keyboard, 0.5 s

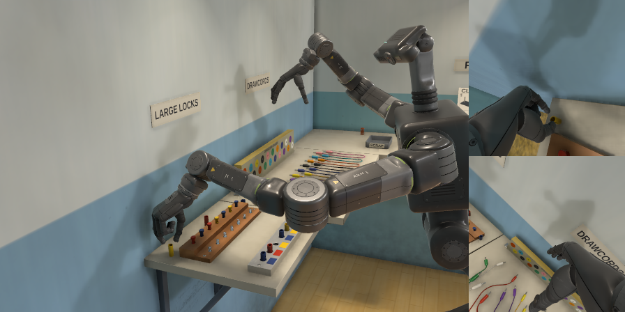R 194 258 1597, 0 100 0, -96 0 28, 96, tips 15 -12 123, 21 106 124, 4 106 125, -13 107 122, -28 104 102. L -194 531 1067, 0 100 0, 96 0 28, 9, tips 16 -29 124, 15 -64 125, 7 -43 74, -10 -40 66, -21 -39 59. Base. Camera 583, -1 28 96, 100 4 0

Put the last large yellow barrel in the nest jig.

L> f15 w1 e1 x1
